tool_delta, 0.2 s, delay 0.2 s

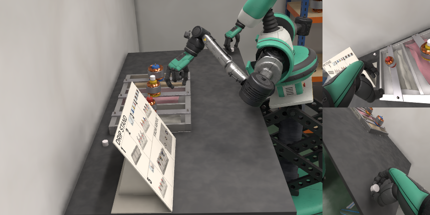R 376 808 2255, -1 100 1, -93 0 -37, 15, tips 15 34 123, 24 64 125, 5 64 124, -10 43 56, -22 42 51. L 20 655 1457, -1 100 0, 94 0 34, 39, tips 15 -20 124, 24 -74 126, 6 -74 125, -10 -40 66, -21 -39 59. Base. Camera 845, -3 46 89, 100 7 0

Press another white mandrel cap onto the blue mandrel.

R502543464499500500486t501522491i498488496m500489496r500500500l500500500 L500500500500500500501t500500500i500501500m500500500r500500500l499500500 B500500500
